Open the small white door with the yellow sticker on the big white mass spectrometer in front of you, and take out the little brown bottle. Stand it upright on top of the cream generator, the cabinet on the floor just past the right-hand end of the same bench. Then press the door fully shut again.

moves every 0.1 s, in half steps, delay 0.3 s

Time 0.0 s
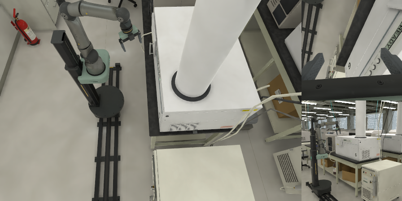C565 R476733458516599495586488549110e382691489

hold
B500497500
B500488500
B500476500
B501465500
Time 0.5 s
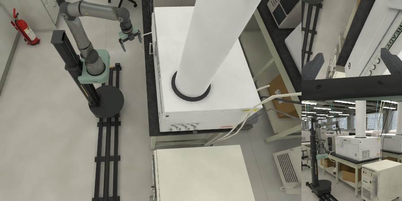C565 R476733458516599495586488549110e382691489

B501455501
B500447501
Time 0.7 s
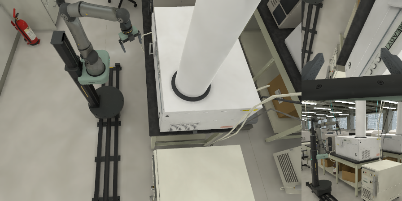C565 R476733455517598495586488549110e382691487

B500441500
B501437500
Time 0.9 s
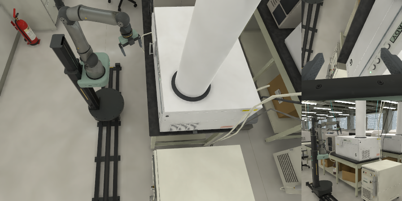C565 R477733447516599495586488549110e382691480

B501436501
B500437501
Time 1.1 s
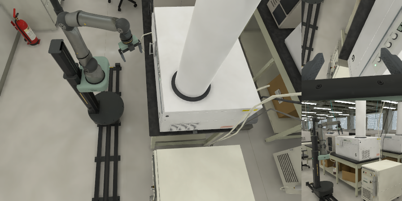C565 R477733434517598495586488549110e383691468

B501439500
B501444500
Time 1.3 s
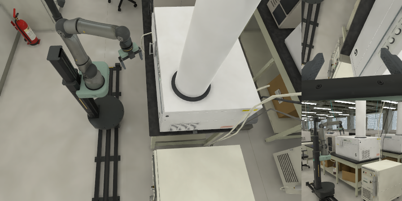C565 R478733420516599495586488549110e383691454

B500452501
B500461501
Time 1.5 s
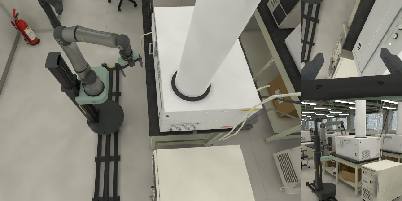C565 R478733410516599495586488549110e384691440

B500470500
B500481500
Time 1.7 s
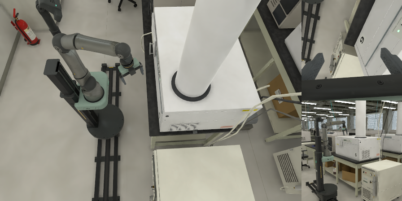C565 R479733394516599495586488549110e384691427

hold
hold
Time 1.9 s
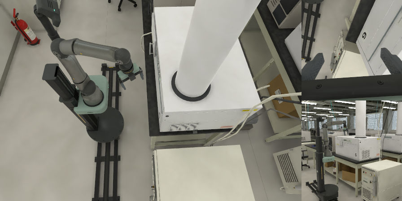C565 R479733388517599495586488549110e385691418

hold
hold
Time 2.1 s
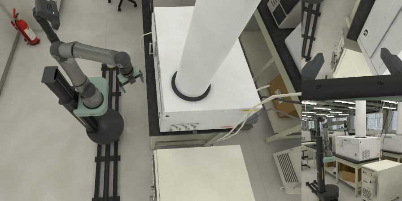C565 R479733382516599495586488549110e385691413

hold
hold
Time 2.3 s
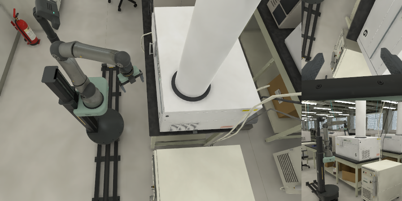C565 R479733383516599495586488549110e385691413

R501508509503506501500
R502518521505516504496
R502530535509524506500
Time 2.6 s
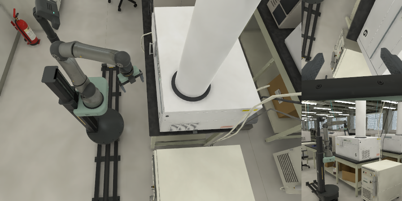C565 R479733383517599495586488549110e385691414

R504540548513532508495
R506548562517542508500
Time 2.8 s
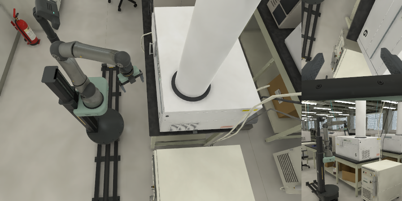C565 R479734384516599496587488548110e385691414

R508556572522548507495
R507558578523550506500
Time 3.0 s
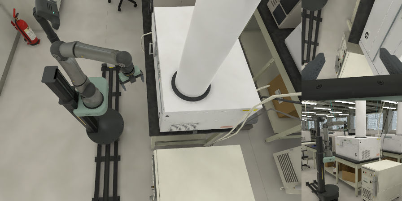C565 R480737387514599498591488539106e385691414

R509560581524552503494
R509560584526552499500
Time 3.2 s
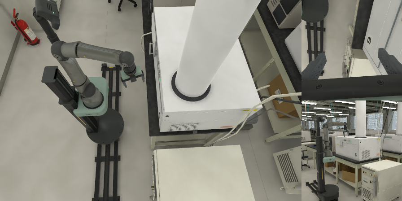C565 R480742394511599502597489523101e386691414

R510558585527550496494
R512558589528550495500
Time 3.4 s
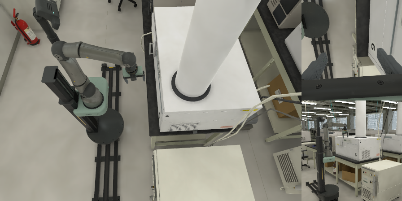C565 R481747400510599507599490509096e387691414

R513558590529550492493
R511556591527548489500
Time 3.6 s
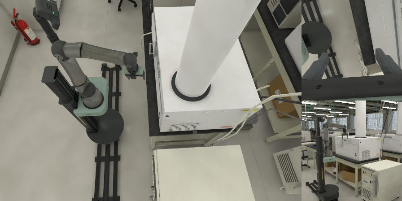C565 R482754410511598514599490488090e386691414

R509554595527546486493e476504519
R510552597526544482500
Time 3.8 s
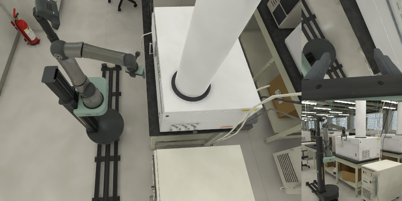C565 R484760419516596521594491468084e385691415

R510550597525540480491
R509546598524536479500
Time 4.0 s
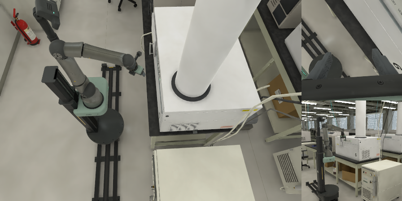C565 R485767429524593527586493450077e382692416

R506542598523532477492
R502532588521524478500
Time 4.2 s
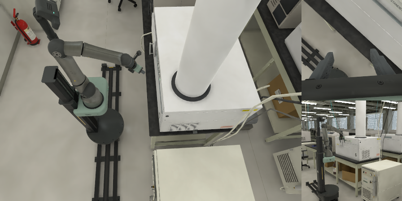C565 R487773440534589531576494435070e380692418

R501524577518518480500
R500520568514512481492
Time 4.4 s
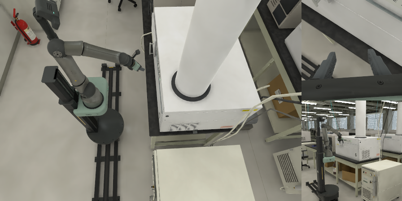C565 R488779451546583533565495424061e380692418

R497514563510508483500
R496510561511504485500
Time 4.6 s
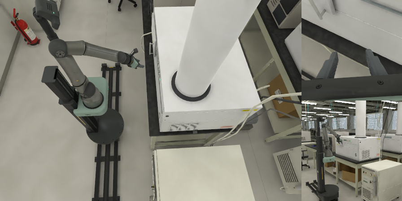C565 R488783461556575534555496417053e383692417

R495506559511502485495
R494506555510498486500
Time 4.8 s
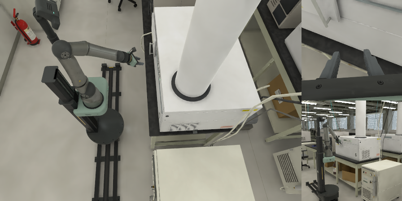C565 R489786470565568534548498413045e389691414

R495502542508498490500
R497500521
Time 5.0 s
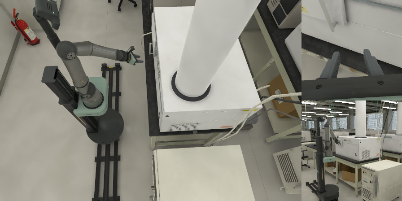C565 R488787477570562535546498411045e395691414

hold
hold
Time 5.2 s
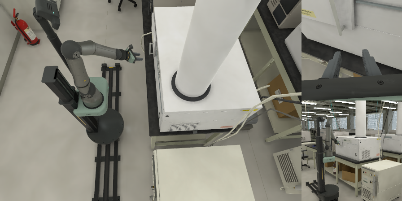C565 R488788483573557538547499412040e400691415

hold
R507500510498504504500
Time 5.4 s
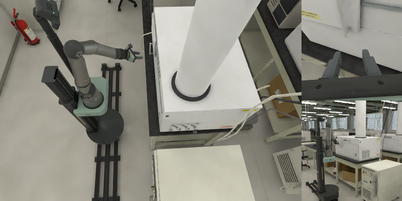C565 R488788486574555539547500412040e402691415

R514498517496510508500
R517498522495512511500
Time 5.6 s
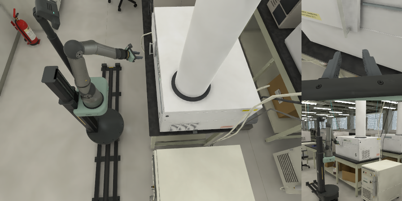C565 R488788486574555539547500412040e402691415

R517498522495512511500
R522498526495514511500
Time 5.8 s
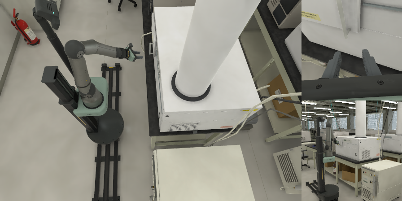C565 R489788487574557537545500411040e403691416

R528498527495514513500
R536498531494516516500
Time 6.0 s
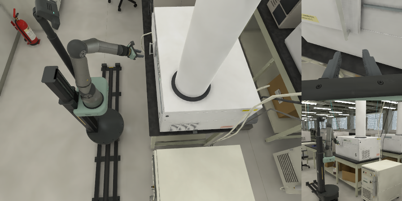C565 R491788489573561532540500409040e406692417

R543500531494518516500
R542502527496516515500
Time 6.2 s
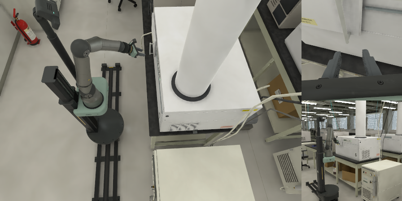C565 R493788492572564527535500406040e410693418

R540500519496512512500
R535500512498508508500
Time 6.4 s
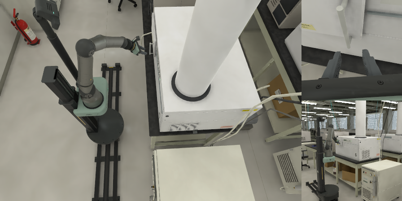C565 R498787496569569521529500404040e415694420

R527500508501504504500
R514500503
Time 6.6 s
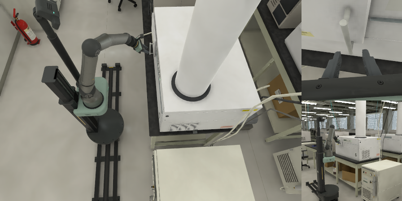C565 R503787498566573516524500403040e422696423

R506500501
hold
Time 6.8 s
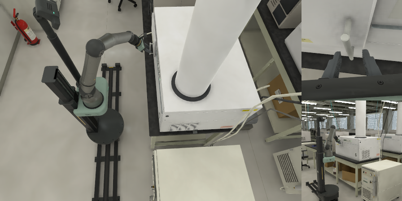C565 R506788499564575514522500402040e427698424

hold
hold
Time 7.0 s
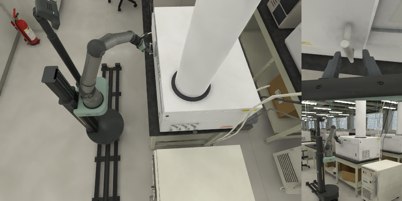C565 R507788500564576514521500402040e428699424

hold
R500498500
R499498503
hold
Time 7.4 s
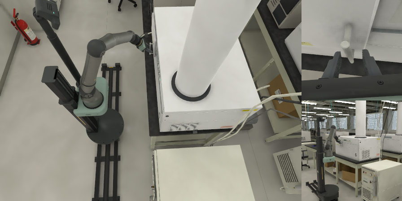C565 R508788500564575514521500402040e429699424

R500500500
hold
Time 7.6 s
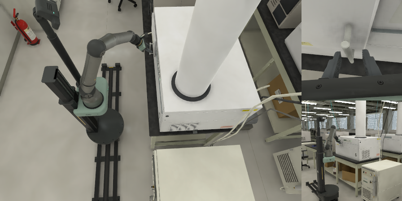C565 R508787500564575514521500402040e429699424

hold
R500500500498500501460
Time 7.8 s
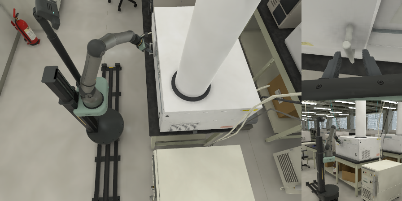C565 R507787500564575514521500402040e429699424

hold
hold
